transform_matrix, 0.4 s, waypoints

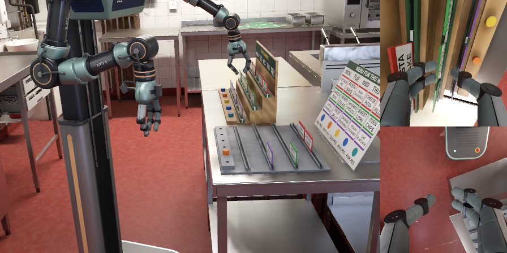R 277 -241 169, 0 0 -100, -2 100 0, 26, tips 0 -22 146, 12 21 147, -12 21 147. L 346 642 146, 15 10 -98, -89 -43 -18, 22, tips 0 20 145, 12 -19 147, -12 -19 146. Base. Camera 788 -1277 594, -33 88 -35, 94 33 -4
right matrix: -1.000 -0.018 -0.001 0.277 -0.018 1.000 0.003 -0.241 0.001 0.003 -1.000 0.169; gripper: 0.026; thumb: 0.000 -0.022 0.146; index: 0.012 0.021 0.147; middle: -0.012 0.021 0.147
left matrix: 0.439 -0.885 0.153 0.346 -0.898 -0.428 0.101 0.642 -0.024 -0.182 -0.983 0.146; gripper: 0.022; thumb: 0.000 0.020 0.145; index: 0.012 -0.019 0.147; middle: -0.012 -0.019 0.146
base: 0.000 0.000 0.000

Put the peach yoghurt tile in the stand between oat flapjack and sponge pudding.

right matrix: -1.000 -0.018 -0.001 0.277 -0.018 1.000 0.004 -0.240 0.001 0.004 -1.000 0.169; thumb: 0.000 -0.023 0.146; index: 0.012 0.021 0.146; middle: -0.012 0.021 0.146
left matrix: 0.416 -0.906 0.080 0.397 -0.909 -0.410 0.076 0.500 -0.036 -0.105 -0.994 0.165
